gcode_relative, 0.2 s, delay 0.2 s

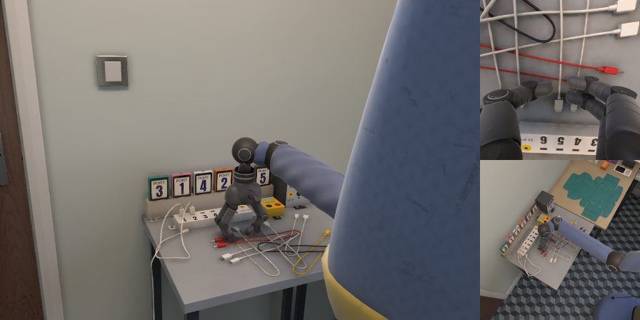R 812 -429 5, 0 1 -100, 33 94 1, 21, tips 0 -23 158, 15 21 160, -15 21 160. Base. Camera 47 349 602, 67 -67 -31, -70 -72 4

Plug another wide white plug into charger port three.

G91 G1 X6.0 Y-2.1 Z-0.1 A0.0 B0.0 C0.0 S21.8
M100 (index) 0.0 1.0 -0.2
